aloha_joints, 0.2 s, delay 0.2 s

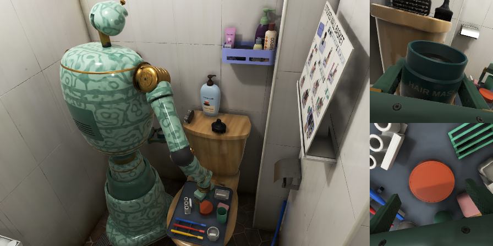R joints -22 37 -20 70 46 -38 113, 103 -430 65, 0 -1 -100, 99 -14 0, 103. L joints -7 -2 -17 60 138 -65 52, 287 -42 238, 46 -89 0, -89 -46 -1, 76. Torso joints 325. Base. Camera -608 -885 1228, 64 49 -60, 56 -83 -7
[-0.125, -0.043, -0.302, 1.051, 2.402, -1.142, 0.913, 0.69, -0.381, 0.650, -0.351, 1.215, 0.809, -0.656, 1.973, 0.94, 0.325, 0.000, 0.000, 0.000]

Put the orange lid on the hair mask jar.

[-0.126, -0.042, -0.302, 1.052, 2.403, -1.143, 0.913, 0.60, -0.237, 0.571, -0.427, 0.948, 0.871, -0.542, 1.801, 0.94, 0.325, 0.000, 0.000, 0.000]
